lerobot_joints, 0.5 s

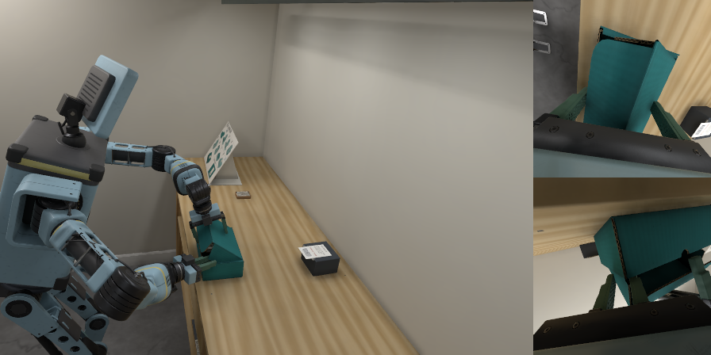R joints 93 60 -121 123 -51 -55 123, 498 -210 937, 92 38 -11, -38 92 -1, 24. L joints 105 -1 -91 76 70 -84 -14, 529 -79 960, 28 -1 -96, 96 -4 28, 105. Torso joints 462. Base. Camera 261 -1230 1754, 35 84 -41, 94 -33 10
{"right_j1.pos": 93.2, "right_j2.pos": 60.4, "right_j3.pos": -121.3, "right_j4.pos": 123.0, "right_j5.pos": -51.3, "right_j6.pos": -55.3, "right_j7.pos": 123.4, "right_grip.pos": 22, "left_j1.pos": 104.6, "left_j2.pos": -0.9, "left_j3.pos": -90.6, "left_j4.pos": 76.3, "left_j5.pos": 69.6, "left_j6.pos": -84.2, "left_j7.pos": -13.7, "left_grip.pos": 96, "t1.pos": 461.6, "forward.pos": 0.0, "left.pos": 0.0, "turn_left.pos": 0.0}

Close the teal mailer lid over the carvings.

{"right_j1.pos": 93.4, "right_j2.pos": 61.7, "right_j3.pos": -121.0, "right_j4.pos": 122.2, "right_j5.pos": -52.5, "right_j6.pos": -53.5, "right_j7.pos": 124.8, "right_grip.pos": 39, "left_j1.pos": 105.4, "left_j2.pos": -9.6, "left_j3.pos": -94.5, "left_j4.pos": 76.6, "left_j5.pos": 58.0, "left_j6.pos": -83.6, "left_j7.pos": -2.7, "left_grip.pos": 85, "t1.pos": 461.8, "forward.pos": 0.1, "left.pos": 0.0, "turn_left.pos": 0.0}
